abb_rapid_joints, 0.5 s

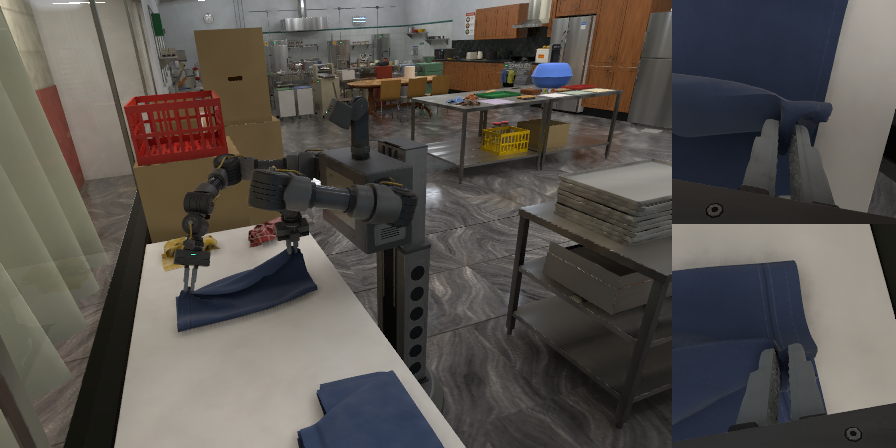R joints 94 23 -106 83 -41 2 63, 666 -70 886, 32 48 -82, 94 -8 32, 10. L joints 107 -3 -96 129 -60 -2 -52, 302 -67 932, -3 -31 -95, -100 9 0, 11. Torso joints 669. Base. Camera 695 1230 1604, -37 -84 -40, -90 42 -5
T_ROB_R: MoveAbsJ [94.3,23.3,-105.9,83.4,-41.4,2.4,62.5], vmax, fine, tool0;
T_ROB_R: g_MoveTo 9.5;
T_ROB_L: MoveAbsJ [107.1,-2.6,-95.7,129.1,-59.9,-1.7,-52.2], vmax, fine, tool0;
T_ROB_L: g_MoveTo 11.0;
Set_torso [668.6];
Set_base [0.0,0.0,0.0];

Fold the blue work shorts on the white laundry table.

T_ROB_R: MoveAbsJ [90.3,27.6,-105.4,80.4,-38.1,9.3,57.9], vmax, fine, tool0;
T_ROB_R: g_MoveTo 5.1;
T_ROB_L: MoveAbsJ [100.2,-9.2,-99.9,121.4,-58.5,-8.8,-55.9], vmax, fine, tool0;
T_ROB_L: g_MoveTo 5.5;
